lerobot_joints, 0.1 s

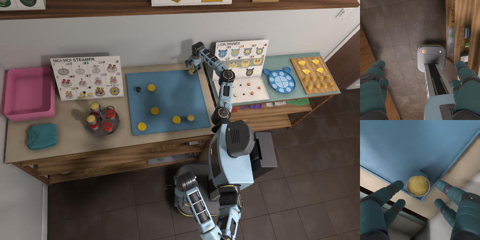R joints 91 110 -96 58 93 -85 -6, 164 -763 96, 0 0 -100, 68 -73 0, 53, tips 19 -35 131, 19 35 131, -19 34 131, -19 -35 131. L joints 145 53 -105 119 -48 101 -25, 329 178 348, 0 0 -100, 0 -100 0, 112, tips 19 66 131, 19 -66 131, -19 -66 131, -19 66 131. Torso joints 658. Base. Camera 508 397 1607, -14 -43 -89, -99 3 14
{"right_j1.pos": 90.6, "right_j2.pos": 110.2, "right_j3.pos": -96.3, "right_j4.pos": 57.5, "right_j5.pos": 92.7, "right_j6.pos": -85.0, "right_j7.pos": -5.7, "right_grip.pos": 47, "right_thumb_x.pos": 18.9, "right_thumb_y.pos": -34.6, "right_thumb_z.pos": 130.8, "right_index_x.pos": 18.6, "right_index_y.pos": 34.5, "right_index_z.pos": 130.7, "right_middle_x.pos": -18.6, "right_middle_y.pos": 34.3, "right_middle_z.pos": 131.0, "right_ring_x.pos": -18.6, "right_ring_y.pos": -34.9, "right_ring_z.pos": 130.9, "left_j1.pos": 144.6, "left_j2.pos": 53.1, "left_j3.pos": -105.1, "left_j4.pos": 118.8, "left_j5.pos": -47.8, "left_j6.pos": 100.6, "left_j7.pos": -24.7, "left_grip.pos": 100, "left_thumb_x.pos": 18.6, "left_thumb_y.pos": 66.1, "left_thumb_z.pos": 131.0, "left_index_x.pos": 18.6, "left_index_y.pos": -66.1, "left_index_z.pos": 131.1, "left_middle_x.pos": -18.6, "left_middle_y.pos": -66.1, "left_middle_z.pos": 131.1, "left_ring_x.pos": -18.6, "left_ring_y.pos": 66.1, "left_ring_z.pos": 131.0, "t1.pos": 657.9, "forward.pos": 0.0, "left.pos": 0.0, "turn_left.pos": 0.0}

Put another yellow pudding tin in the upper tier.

{"right_j1.pos": 90.9, "right_j2.pos": 110.9, "right_j3.pos": -99.0, "right_j4.pos": 58.2, "right_j5.pos": 93.9, "right_j6.pos": -82.9, "right_j7.pos": -5.8, "right_grip.pos": 48, "right_thumb_x.pos": 18.9, "right_thumb_y.pos": -34.7, "right_thumb_z.pos": 131.1, "right_index_x.pos": 18.6, "right_index_y.pos": 34.7, "right_index_z.pos": 130.7, "right_middle_x.pos": -18.6, "right_middle_y.pos": 34.2, "right_middle_z.pos": 131.0, "right_ring_x.pos": -18.6, "right_ring_y.pos": -35.6, "right_ring_z.pos": 131.2, "left_j1.pos": 144.6, "left_j2.pos": 53.1, "left_j3.pos": -105.2, "left_j4.pos": 118.7, "left_j5.pos": -47.9, "left_j6.pos": 100.6, "left_j7.pos": -24.8, "left_grip.pos": 100, "left_thumb_x.pos": 18.6, "left_thumb_y.pos": 66.1, "left_thumb_z.pos": 131.0, "left_index_x.pos": 18.6, "left_index_y.pos": -66.1, "left_index_z.pos": 131.1, "left_middle_x.pos": -18.6, "left_middle_y.pos": -66.1, "left_middle_z.pos": 131.1, "left_ring_x.pos": -18.6, "left_ring_y.pos": 66.1, "left_ring_z.pos": 131.0, "t1.pos": 657.9, "forward.pos": -0.1, "left.pos": 0.0, "turn_left.pos": 0.0}
